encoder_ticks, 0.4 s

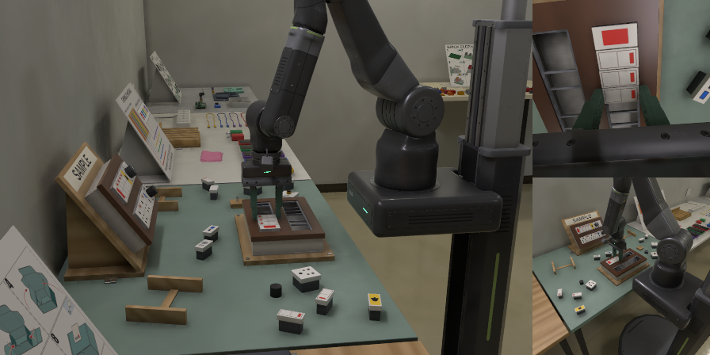R joints -15 43 117 -1 20 -74, 399 25 74, 0 0 -100, 100 -1 0, 44. Torso joints 506. Base. Camera 552 1292 544, -11 -95 -29, -99 12 -1
1874,2541,3380,2041,2271,1209,44,506,0,0,2048

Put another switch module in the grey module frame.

1873,2516,3380,2043,2298,1207,34,506,0,0,2048
